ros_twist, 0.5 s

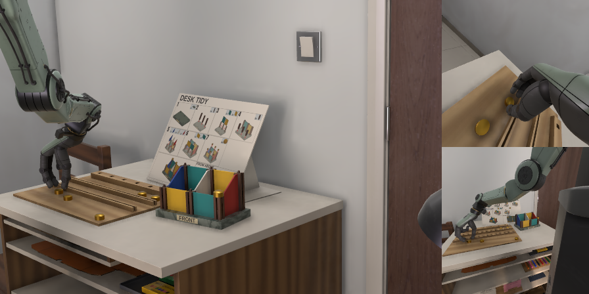R 79 610 42, 0 0 -100, -78 63 0, 30, tips 20 32 149, 31 81 150, 8 81 150, -13 48 79. Base. Camera 451 -1491 581, 6 98 -21, 100 -6 -4

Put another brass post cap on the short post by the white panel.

twist: {linear: {x: 0.002, y: 0.000, z: -0.031}, angular: {x: 0.00, y: 0.00, z: 0.00}}
gripper: {position: 0.018}
thumb: {thumb_x: 0.000, thumb_y: 0.013, thumb_z: 0.000}
index: {index_x: 0.000, index_y: -0.013, index_z: -0.001}
middle: {middle_x: -0.001, middle_y: -0.017, middle_z: 0.000}
ring: {ring_x: 0.000, ring_y: 0.000, ring_z: 0.000}
cmd_vel: {linear: {x: 0.000, y: 0.000}, angular: {z: 0.000}}
